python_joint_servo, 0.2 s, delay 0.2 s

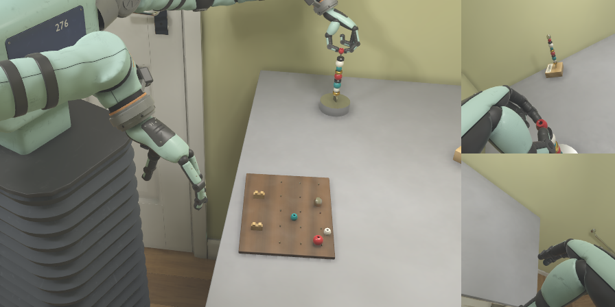R joints 100 67 -79 118 -135 90 -129, 483 -144 308, 0 0 -100, 100 0 0, 81, tips 13 -10 103, 18 89 104, 3 90 105. L joints -1 69 24 70 110 -76 21, 405 644 166, 16 -39 -90, -92 -39 0, 4, tips 15 -26 90, 15 -49 92, 6 -37 56. Torso joints 317. Base. Camera 923 -671 875, -44 67 -60, 84 55 0
right.servo_j([1.751, 1.161, -1.385, 2.054, -2.358, 1.568, -2.252])
right.gripper.move(0.081)
right.move_thumb(0.013, -0.010, 0.103)
right.move_index(0.018, 0.089, 0.104)
right.move_middle(0.003, 0.090, 0.105)
left.servo_j([-0.026, 1.204, 0.427, 1.217, 1.928, -1.320, 0.359])
left.gripper.move(0.004)
left.move_thumb(0.015, -0.026, 0.090)
left.move_index(0.015, -0.049, 0.092)
left.move_middle(0.006, -0.037, 0.056)
torso.move(0.317)
base.move(0.000, 0.000, 0.000)

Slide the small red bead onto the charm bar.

left.servo_j([-0.025, 1.191, 0.423, 1.214, 1.919, -1.310, 0.347])
left.gripper.move(0.001)
left.move_thumb(0.016, -0.028, 0.089)
left.move_index(0.016, -0.046, 0.090)
